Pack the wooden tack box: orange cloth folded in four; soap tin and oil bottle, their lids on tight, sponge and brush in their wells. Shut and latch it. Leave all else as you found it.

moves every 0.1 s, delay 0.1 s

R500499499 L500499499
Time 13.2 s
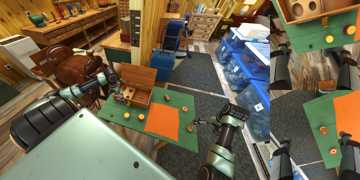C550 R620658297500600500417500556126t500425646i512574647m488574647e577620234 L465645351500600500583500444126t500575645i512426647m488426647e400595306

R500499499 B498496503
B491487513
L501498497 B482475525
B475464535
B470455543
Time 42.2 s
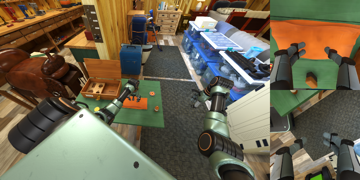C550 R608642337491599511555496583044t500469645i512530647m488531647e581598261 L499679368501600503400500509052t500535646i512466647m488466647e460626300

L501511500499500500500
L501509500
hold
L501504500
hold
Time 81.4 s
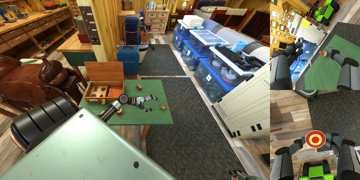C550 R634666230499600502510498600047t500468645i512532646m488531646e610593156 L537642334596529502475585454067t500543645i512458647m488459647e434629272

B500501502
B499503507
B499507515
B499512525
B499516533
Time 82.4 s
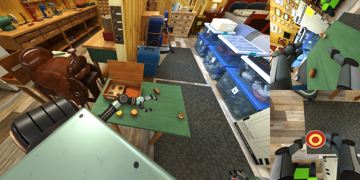C550 R634666230499600502510498599047t500468645i512532646m488531646e609592156 L537642334596529502475585454067t500543645i512458647m488459647e433629272

L497499500500499500500 B496533571
B495536575
B494538579
B493540582
B494539581
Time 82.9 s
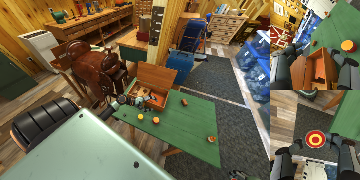C550 R631666229499600502510498600047t500468645i512532646m488531646e606590154 L534642333596529502475585454067t500543645i512458647m488459647e427627271

B494538580
B494538582
B494538581
B495537578
B495535572
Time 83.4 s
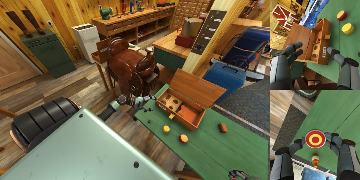C550 R631666229499600502510498599047t500468645i512532646m488531646e606590155 L534642334596530502475585454067t500543645i512458647m488459647e427627271

L500499499 B495534570
Rm500492500 B495531565
B496527559
R499499499 B497524551
B498521545
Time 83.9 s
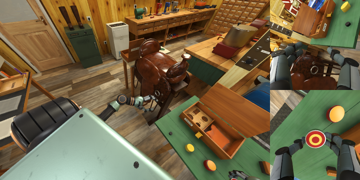C550 R631666229499600502510498600047t500468645i512532646m488531647e607590151 L534642333596529502475585453067t500543645i512458647m488459647e430627271

B498517536
B499513528
B499510520
B500506513
hold
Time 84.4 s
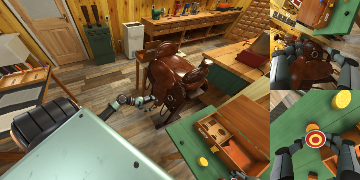C550 R631666229499600502510498599047t500468645i512532646m488531647e606590154 L534642334596529502475585454067t500543645i512458647m488459647e428628271

hold
R500500499500500500500
hold
hold
hold
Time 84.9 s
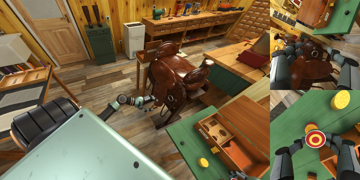C550 R631666229499600502510498600047t500468645i512532646m488531647e606591155 L534642334596529502475585454067t500543645i512458647m488459647e427628271

hold
hold
R500499499
hold
R500498498
R503496495500501499500
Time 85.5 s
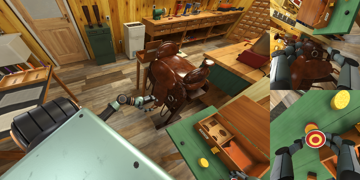C550 R631666229499600502510498600047t500468645i512532646m488531647e606591155 L534642334596529502475585454067t500543645i512458647m488459647e428628271

R506494492
R504495495
R501498498
hold
hold
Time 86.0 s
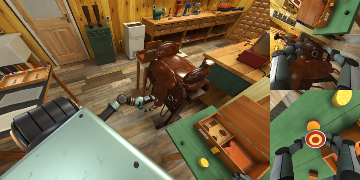C550 R633665227500600502511498599047t500468645i512532646m488531647e610583153 L534642334596529502475585454067t500543645i512458647m488459647e428628271

hold
hold
Rm500491498
hold
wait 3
R498497499
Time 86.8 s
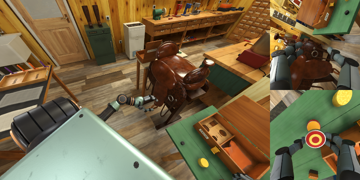C550 R633665227500600502511498599047t500468645i512532646m488531647e610583153 L534642334596529502475585454067t500543645i512458647m488459647e428628271

R498496498
R498497498
hold
hold
R495506499
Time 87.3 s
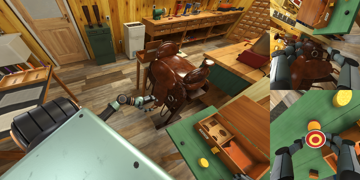C550 R633664226500600502511498599047t500468645i512532646m488531647e611580153 L534642334596529502475585454067t500543645i512458647m488459647e428628271

R491514499
R488520499
R488522499499500500500
R492520499
R497514500
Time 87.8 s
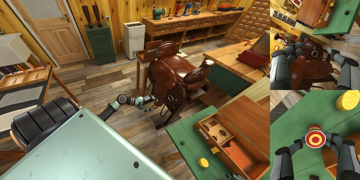C550 R629672226500600501511499599047t500468645i512532646m488531647e602594153 L534642334596529502475585454067t500543645i512458647m488459647e428628271

R498510499
R499507499
R499504499
hold
hold
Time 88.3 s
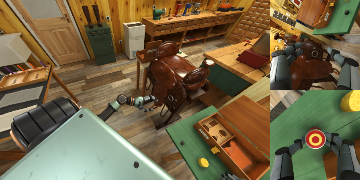C550 R628677226500600501510499599047t500468645i512532646m488531646e598600154 L534642334596529502475585454067t500543645i512458647m488459647e428628271

R499504499t500517496i500486497m500489498
R499507499t500528490i500477494m500480495
R499510499500501500500t500535485i500471491m500474492
R499512498t500536485m500474492
R499513498m500473491
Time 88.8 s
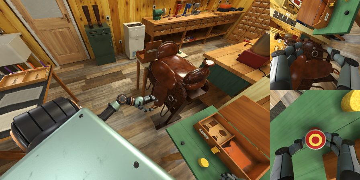C550 R629678226501600501510499599045t500469645i512532646m488530646e597602155 L534642334596529502475585454067t500543645i512458647m488459647e428628271

R499514499
R499514499
R499513498t500530488i500476493m500477494
Rt500527491i500479495m500480496
Rt500523493i500482496m500484497
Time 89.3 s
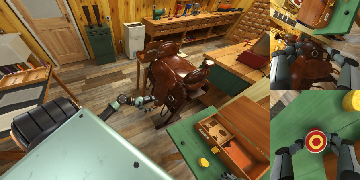C550 R629679227502600501510499599042t500471644i512530646m488529645e597603156 L535642334596529502475585454067t500543645i512458647m488459647e429628271

R499512498t500519495i500485497m500487498
R500508498t500515497i500489498m500490499
R501502499t500510499i500492499m500493500
R501494499t500506500i500495500m500497501
R501486499500500501500t500506500
